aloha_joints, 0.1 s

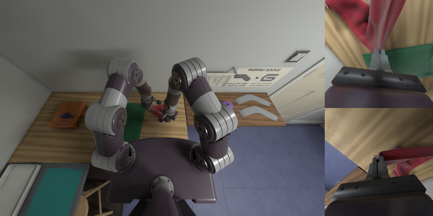R joints -27 30 28 113 -2 10 60, 332 -52 921, -2 -1 -100, 51 86 -2, 7. L joints -13 35 30 96 -1 18 75, 428 104 918, 2 0 -100, -88 48 -2, 5. Torso joints 792. Base. Head 0 60. Camera 9 0 1654, 50 0 -87, 0 -100 0
[-0.230, 0.603, 0.523, 1.674, -0.010, 0.318, 1.313, 0.05, -0.473, 0.531, 0.493, 1.971, -0.029, 0.167, 1.041, 0.07, 0.792, 0.000, 0.000, 0.000, 0.000, 1.049]

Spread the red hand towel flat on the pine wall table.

[-0.231, 0.529, 0.488, 1.700, 0.003, 0.393, 1.407, 0.00, -0.400, 0.469, 0.430, 1.973, -0.012, 0.280, 0.845, 0.05, 0.792, 0.000, 0.000, 0.000, 0.000, 1.049]
